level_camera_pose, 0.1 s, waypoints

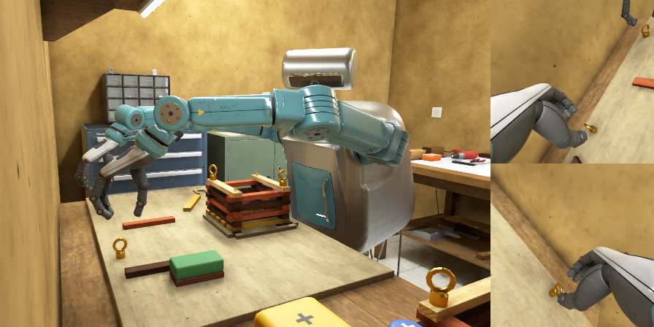R -422 254 1017, 0 100 0, -80 0 -60, 36, tips 15 22 124, 21 72 125, 4 72 125. L -242 224 698, 0 100 1, 99 0 13, 39, tips 15 -20 124, 21 -74 125, 4 -74 125. Base. Camera 338, 0 18 98, 100 -1 0
R394563504500600500420500440036t500500500i500500500m500500500 L439556425500600501599500513039t500500500i500500500m500500500 B500500500

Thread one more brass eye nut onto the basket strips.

R395563504500600500420500439035 L437563423500600500599500513040
